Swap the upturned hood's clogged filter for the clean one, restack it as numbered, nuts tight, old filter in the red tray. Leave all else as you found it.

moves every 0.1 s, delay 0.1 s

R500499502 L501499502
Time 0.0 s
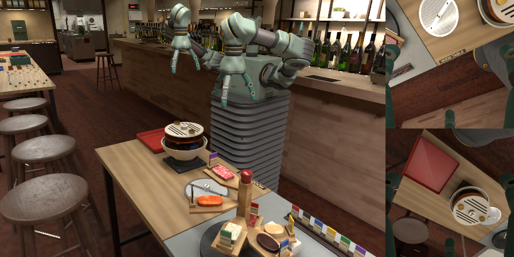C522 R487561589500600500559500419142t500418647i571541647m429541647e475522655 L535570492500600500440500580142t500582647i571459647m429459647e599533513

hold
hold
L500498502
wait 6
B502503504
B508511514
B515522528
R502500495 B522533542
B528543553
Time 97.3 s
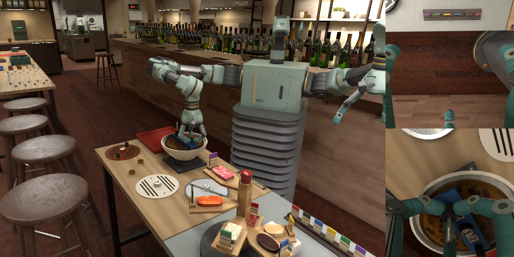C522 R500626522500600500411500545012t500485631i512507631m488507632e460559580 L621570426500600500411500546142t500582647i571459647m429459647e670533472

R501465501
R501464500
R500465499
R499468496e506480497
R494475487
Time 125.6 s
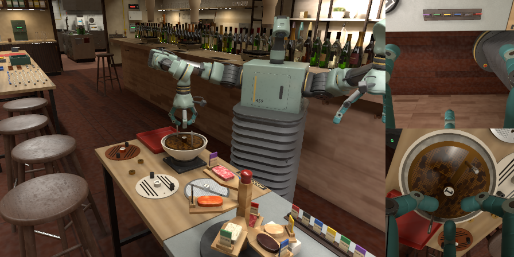C522 R491617535500600500419500441034t500475633i521513633m478513632e460552598 L621570426500600500411500546142t500582647i571459647m429459647e670533472

R501543501
R501535501
R500523501
R500511501
hold
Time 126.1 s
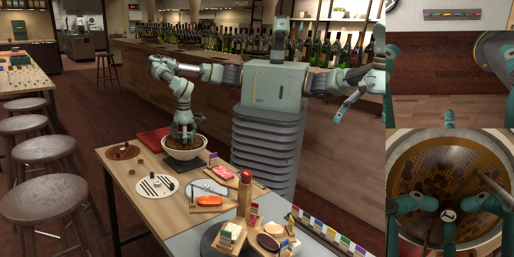C522 R491633535500600500419500441034t500475633i521513633m478513632e458559596 L621570426500600500411500546142t500582647i571459647m429459647e670533472

hold
R501499501
hold
hold
hold
R501499500
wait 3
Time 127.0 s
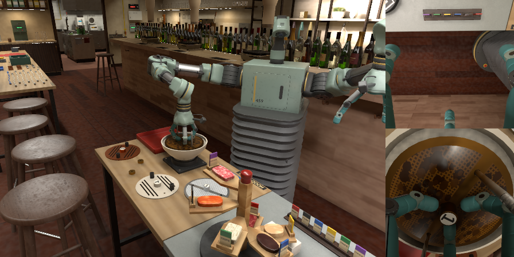C522 R491633535500600500419500441034t500475633i521513633m478513632e458559595 L621570426500600500411500546142t500582647i571459647m429459647e670533472

Rt500504500i496498500m503498500
Rt500505500i496497500m504498500
Ri496497500m504498500
Rt500504500i496497500m504498500
Rt500503500i495498500m504498500
Rt500498500i495498500m504497500
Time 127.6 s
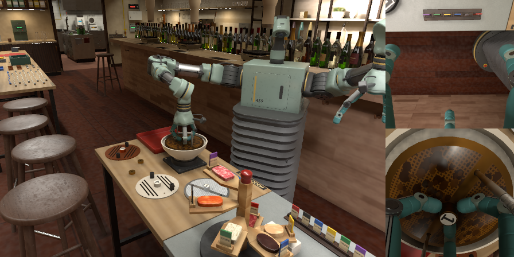C522 R491633535500600500419500441023t500480633i517509633m483510632e458559595 L621570426500600500411500546142t500582647i571459647m429459647e670533472

Ri495498500m499500500
Rt500502499i498498498m503498498
Rt500507497i493496494m508496495
Rt500509496i491495493m510494494
R501497501
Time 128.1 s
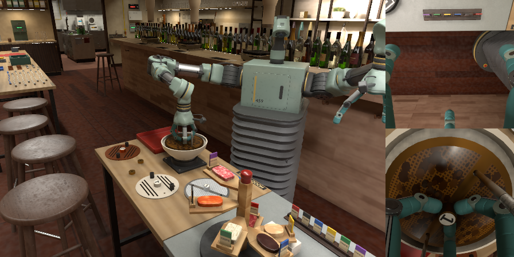C522 R491633535500600500419500442019t500480632i513507632m485509632e458559595 L621570426500600500411500546142t500582647i571459647m429459647e670533472

R501490501
R501482501
R501473501i492496495
R501469501
R500467501500499500500t500507496i491495494m510494493
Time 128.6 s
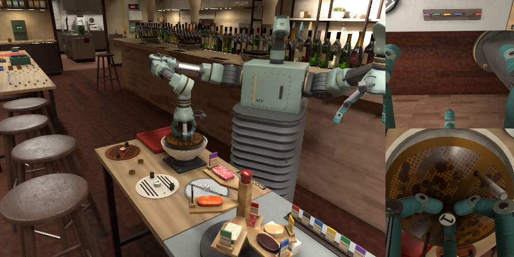C522 R491628535500600500419500441018t500481632i513507632m485509632e458557596 L621570426500600500411500546142t500582647i571459647m429459647e670533472

R500467501t500508495i490494493m511493492
R500466501t500509494i489494491m513492490
R501466501m513492491
R501466502500501500500i489494492
R500467504
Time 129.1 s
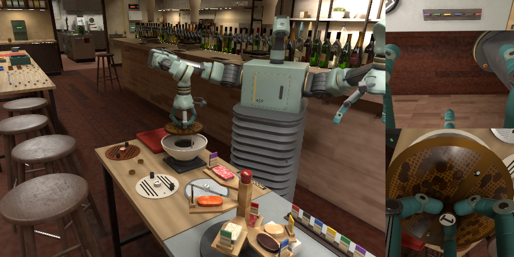C522 R491614535500600500419500441018t500481632i513508632m485509632e460551598 L621570426500600500411500546142t500582647i571459647m429459647e670533472

R495468512500503500500
R489471523500504500500
R481475537500505500500
R476480549500506500500
R472487558500506500500
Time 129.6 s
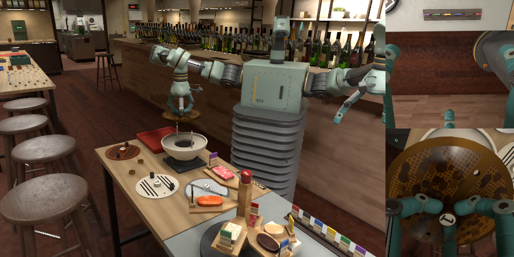C522 R487602543500600500416500445018t500481632i513508632m485509632e460548606 L621570425500600500411500546142t500582647i571459647m429459647e670533472

R471493561501507500500
R470502562501507500500
R470510561501508501500
R472520558501508500500
R474528555501508500500e518556544
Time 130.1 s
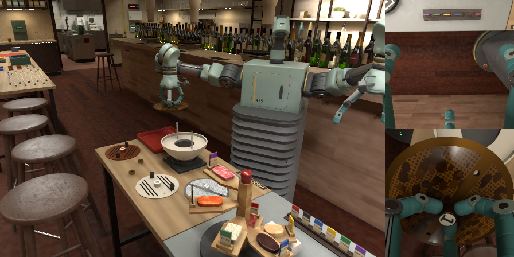C522 R474602569500600499411500454018t500481632i513508632m485509632e463564632 L621570426500600500411500546142t500582647i571459647m429459647e670533472

R477537551501508500500e524548544
R478545547501508501500e529535545
R482552540501508501500e530522542
R485557532501507501500e528513537
R490561524501506501500e523507528
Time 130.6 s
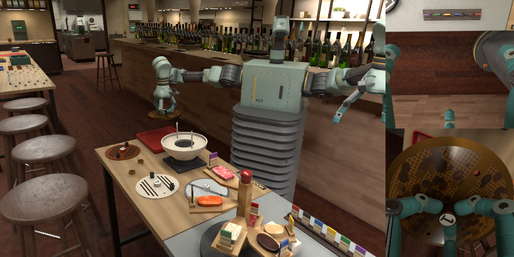C522 R464620588501600499406501465018t500481632i513508632m485509632e474584652 L621570426500600500411500546142t500582647i571459647m429459647e670533472

R493562516500506501500e517500520
R496562510500505501500e510496512
R499559506500504501500i489495493m513492490e504497505
R500550503e499498499
R501540501e496496496
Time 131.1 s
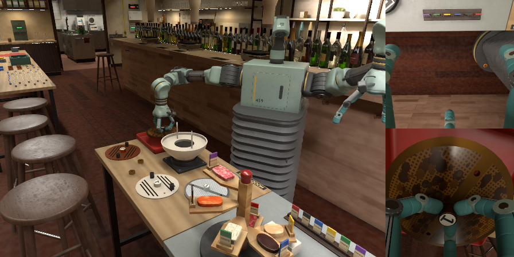C522 R461647594500600501404501472018t500481632i513508632m485509632e481585661 L621570426500600500411500546142t500582647i571459647m429459647e669533472

R501527500e495493496
R501517500t500507496i492496495m510494493e495493496
R501508501t500502499i497499499m504498498
Rt500499500i501500500m499500500
R501500501t500498500i502501500m498501500
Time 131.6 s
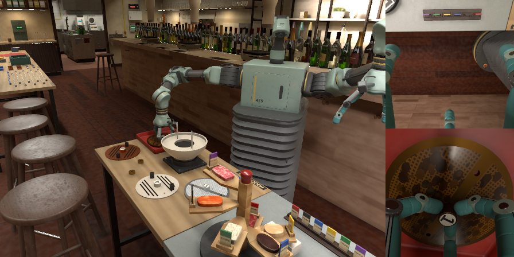C522 R461658594500600500404500472019t500481632i513508632m485510632e480583660 L621570426500600500411500546142t500582647i571459647m429459647e669533472

Rt500497500i503502500m497501500
Rt500496500i504502500m496502500
Rt500494500i508505500m494503500
Rt500494501i509505501m494503501
Rt500495501i508505501m495502501
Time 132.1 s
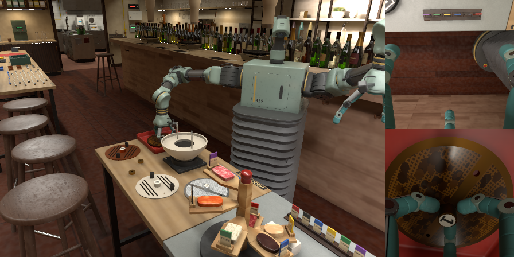C522 R461658594500600500404500472030t500475632i518511632m480512632e480583660 L621570426500600500411500546142t500582647i571459647m429459647e669533472

Rt500496501i506503501m496502501
Rt500497501m497501501
Rt500496501i501500501m499500501
Rt500501501i498499501m501499501
Rt500505499i497498499m503498499
Rt500510497i492496496m508496496
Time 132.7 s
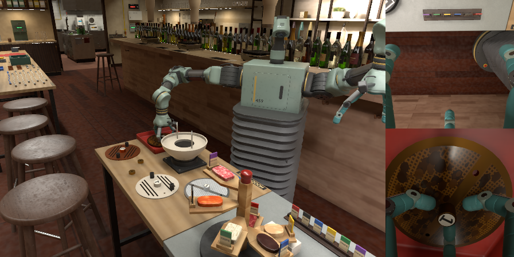C522 R461658594500600500404500472039t500471632i523513632m477513632e480583660 L621570426500600500411500546142t500582647i571459647m429459647e669533472

Rt500512495i488493493m513493493
R500497500t500509496i489494494
R501486500t500495503i504502504m495503504
R501473500t500493504i508504506m492504505
R502463499t500492504i509505506m491505505
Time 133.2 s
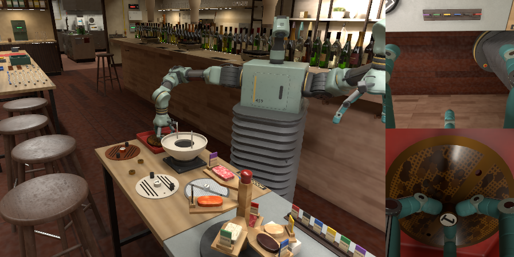C522 R461656594500600500404500472024t500478631i517510630m483510630e480583660 L621570426500600500411500546142t500582647i571459647m429459647e669533472

R502472500500499500500t500497501i504503502m496502502
Rt500500499i501501500m499500500
Rt500502499m501499499
Ri499499499
R501497500
R501488500500498500500
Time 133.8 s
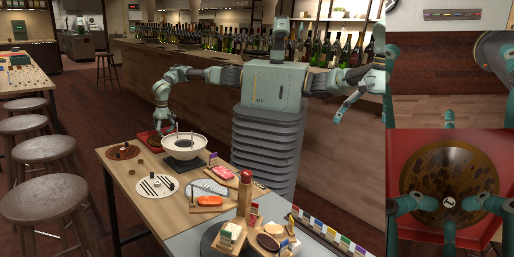C522 R461648594500600500404500471035t500475632i522513633m478513633e480581661 L621570426500600500411500546142t500582647i571459647m429459647e669533472

R502476499500496500500
R503461495500495500500
R506451490500494500500e491491490
R509445481500494500500e484490482
R513444474500494500500e478489473
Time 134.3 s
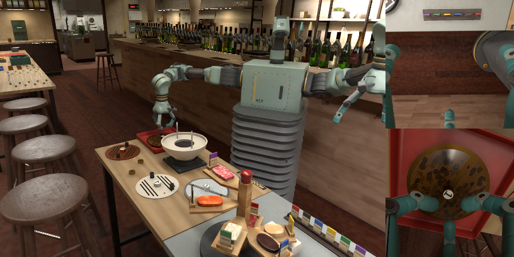C522 R462637592500600500406500466034t500475633i522512633m478512633e479579660 L621570426500600500411500546142t500582647i571459647m429459647e669533472

R517447466500493500500e473488464
R519451460500493500500
R522457454500493500500
R523462450500493500500
R525468448500492499500
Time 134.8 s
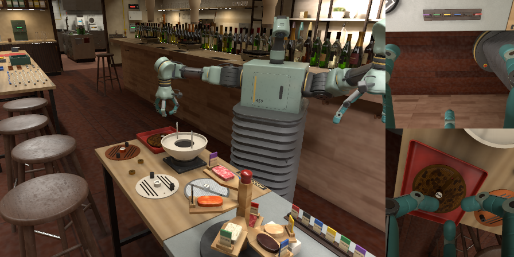C522 R468616578499600500410499457034t500475633i522512633m478512633e469574646 L621570426500600500411500546142t500582647i571459647m429459647e669533472

R526473446500492499500
R527478444500491499500
R527483442500491500500
R528487441499491500500e490481429
R528491441499491500500
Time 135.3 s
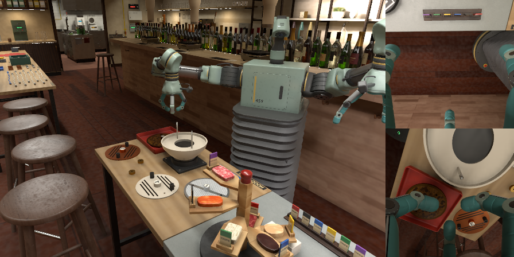C522 R479605554500600501416500446034t500475633i522512633m478512633e459566618 L621570426500600500411500546142t500582647i571459647m429459647e669533472

R528495441499491500500
R528499441500491500500
R528503441500491500500
R528507441500491500500
R527511442499491500500
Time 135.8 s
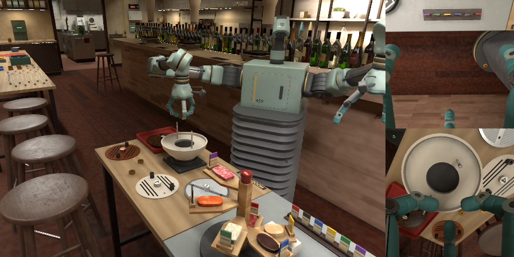C522 R491603528500600501424501435034t500475633i522512633m478512633e459560588 L621570426500600500411500546142t500582647i571459647m429459647e670533472

R527515443499491500500
R526519444499491500500
R525523445499491500500
R524529448499491500500e523518448
R523534451499492500500e524523452
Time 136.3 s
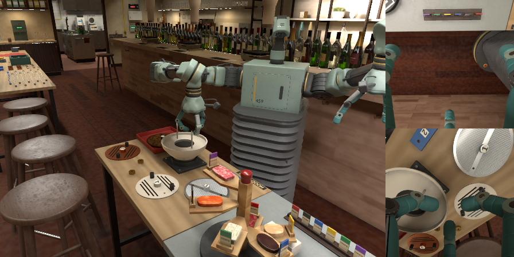C522 R502610503500600501433501426034t500475633i522512633m478512633e466561562 L621570425500600500411500546142t500582647i571459647m429459647e670533472

R521540455499492500500e524526457
R519544459499493500500e524529461
R516550466499493500500
R513553473499494500500
R509552481499494500500
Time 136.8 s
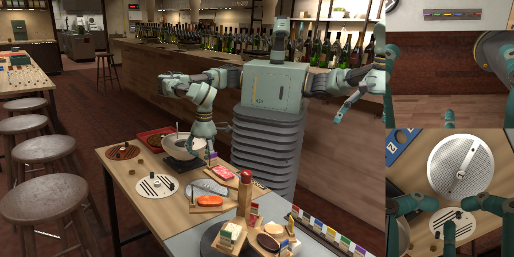C522 R511628483500600501442501419034t500475633i522512633m478512633e476572544 L621570425500600500411500546142t500582647i571459647m429459647e670533472

R506547488499494500500
R503538494499494500500
R501528498499494500500
R500516500
hold
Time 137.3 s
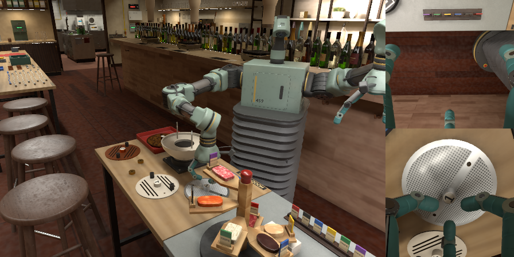C522 R514647477500600500450500414034t500475633i522512633m478512633e481583540 L621570425500600500411500546142t500582647i571459647m429459647e670533472

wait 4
R500498502
R499498502
hold
hold
hold
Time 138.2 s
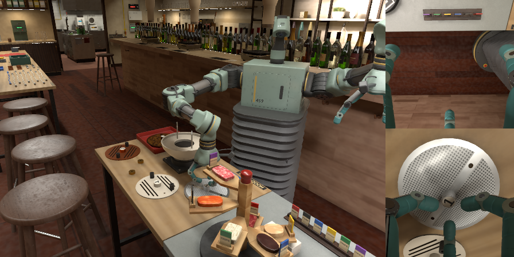C522 R514649477500600500451500413034t500475633i522512633m478512633e481584540 L621570425500600500411500546142t500582647i571459647m429459647e670533472

R500507502
R500516502
R501521502500499500500
R501519501e505517498
R500514501
R500509501
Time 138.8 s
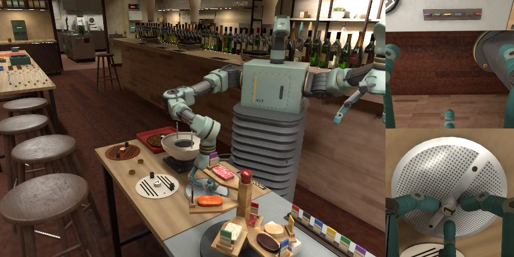C522 R514655478500600500452500412034t500475633i522512633m478512633e482588540 L621570425500600500411500546142t500582647i571459647m429459647e670533472

R500504501
R500501501
hold
Rt500503500i496498500m504498500
Rt500504500m505498500
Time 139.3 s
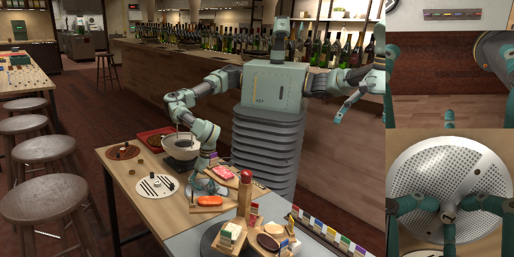C522 R514658477500600500452500412034t500475633i522512633m478512633e482591540 L621570425500600500411500546142t500582647i571459647m429459647e670533472

Rt500504500i496498500m505498500
Rt500503500i496497500m505497500
Rt500503500i496497500m504497500
Rt500503500i496497500m504497500
Rt500498500i495498500m500500499
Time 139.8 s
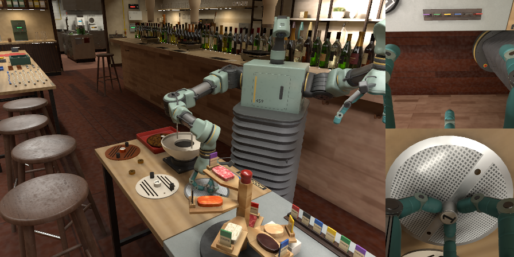C522 R514658478500600500452500412022t500480633i516509633m484509633e482591540 L621570425500600500411500546142t500582647i571459647m429459647e670533472

Rt500501499i497499498m504498498
Rt500506496i492496494m509495494
Rt500508495i492495493m511494493
Rt500507496
Rm509494494
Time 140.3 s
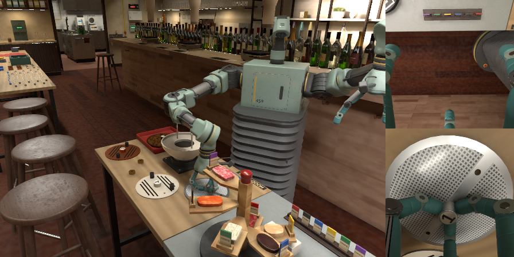C522 R514658477500600500452500412018t500481632i514508632m486509632e482591540 L621570425500600500411500546142t500582647i571459647m429459647e670533472

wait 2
R500490501
R500479501
R500464501
R500452502
R500441502500501500500t500507496i491495494m510493493
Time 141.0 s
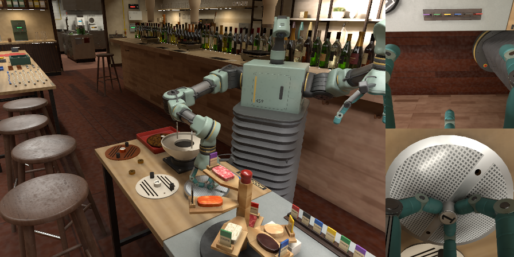C522 R514653477500600500452500412018t500481632i514507632m486509632e481587540 L621570425500600500411500546142t500582647i571459647m429459647e670533472

R499434503500502500500t500508495i490494493m511492492
R498430507500504500500t500509495i489494492m512491491e496460503
R495431513500505500500
R491435523500507500500
R487440533500508500500
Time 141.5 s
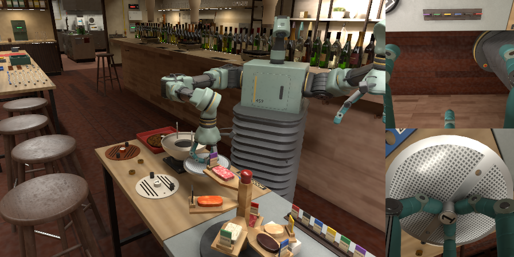C522 R514626479500600500449500414018t500481632i514508632m486508632e479570541 L621570425500600500411500546142t500582647i571459647m429459647e670533472

R484448543501510500500
R481456551501510500500
R478466557501511500500
R476474561500511499500e474493552
R475483564500511499500e475500556
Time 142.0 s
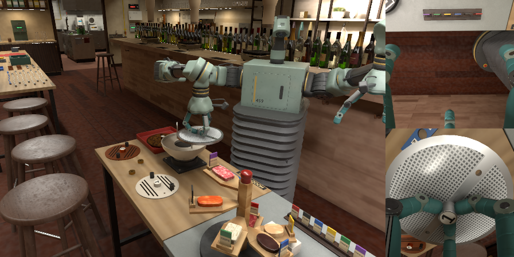C522 R507605496500600500437500422018t500481632i514508632m486508632e470557556 L621570425500600500411500546142t500582647i571459647m429459647e670533472

R475490565500511500500e477505558
R475498564501511500500
R477505562501510500500
R480512554501509500500
R484518543501508500500
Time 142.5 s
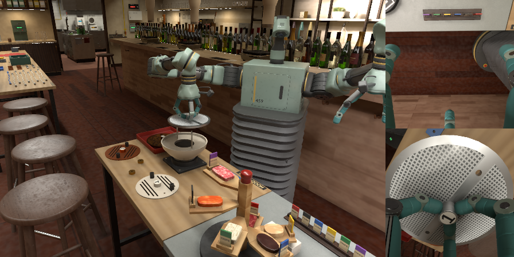C522 R496601523500600499425500433018t500481632i514508632m486508632e460559582 L621570426500600500411500546142t500582647i571459647m429459647e670533472

R490521528501506500500
R495521515500504500500
R499514506500502500500
hold
hold
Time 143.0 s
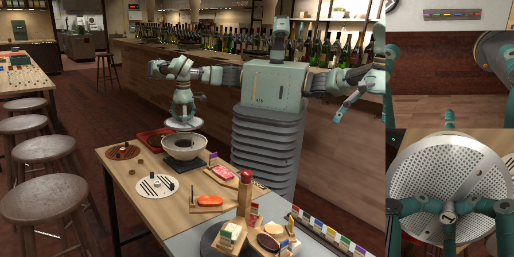C522 R491610535500600500420500440018t500481632i514508632m486508632e457565596 L621570426500600500411500546142t500582647i571459647m429459647e670533472

hold
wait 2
R501499500
Ri490493492
hold
R501498500
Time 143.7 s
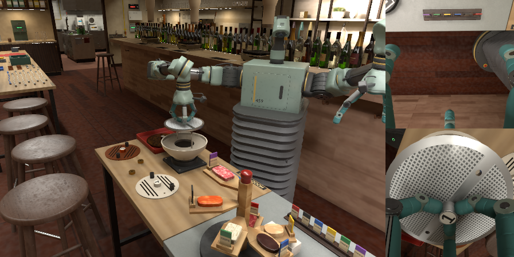C522 R491611535500600500420500440018t500481632i514507632m486508632e457565595 L621570426500600500411500546142t500582647i571459647m429459647e670533472

hold
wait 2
R501500501
R501502501500499500500
R501504501
R500505501
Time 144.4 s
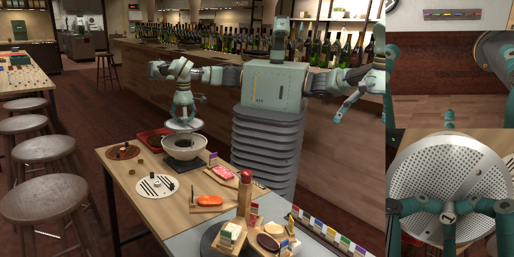C522 R491611535500600500420500440018t500481632i514507632m486508632e457565595 L621570426500600500411500546142t500582647i571459647m429459647e670533472

R500505501
R500506502
R501506501
R501506501
R501505501i490492492m511490490
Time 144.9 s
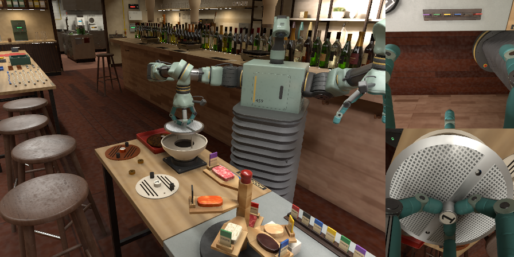C522 R491614535500600500421500439018t500481632i514507632m486508632e457567596 L621570426500600500411500546142t500582647i571459647m429459647e670533472

R501505501
R501506501
R501506501
hold
hold
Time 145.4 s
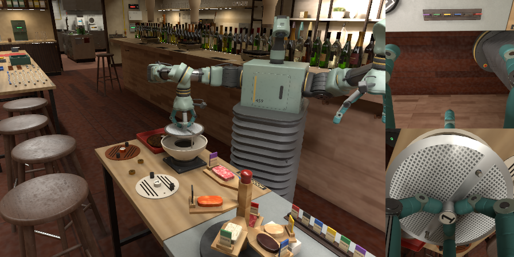C522 R491617535500600500421500439018t500480632i514507632m486508632e457568596 L621570426500600500411500546142t500582647i571459647m429459647e670533472

hold
hold
R500507501
R500515501
R501522501
R501522501
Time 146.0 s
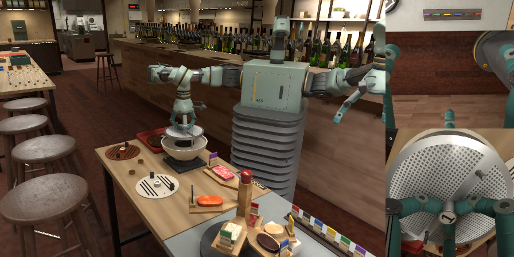C522 R491621535500600500421500439018t500480632i514507632m486508632e457570596 L621570426500600500411500546142t500582647i571459647m429459647e670533472

R501523501
R501522501
R501520501
R501515501
R500510501
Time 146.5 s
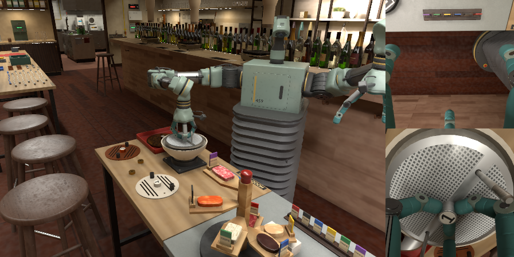C522 R491631535500600500420500439018t500480632i514507632m486508632e457574596 L621570426500600500411500546142t500582647i571459647m429459647e670533472

R500507501t500508496i492494495m509493494
Rt500503498i497498498m503497498
Rt500499500i501500500m499500500
R501500501t500498500i502501500m498501500
Rt500497500i503502500m497502500
